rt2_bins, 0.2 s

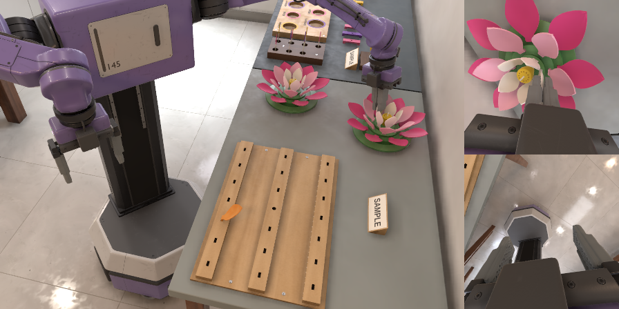R 421 -212 234, 0 0 -100, 0 -100 0, 94. L 448 589 79, 22 3 -97, -96 -16 -22, 5. Base. Camera 1058 -286 840, -60 37 -70, 52 85 1

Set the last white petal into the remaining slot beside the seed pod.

0 128 128 128 128 128 128 0 128 128 128 128 128 128 199 128 128 128
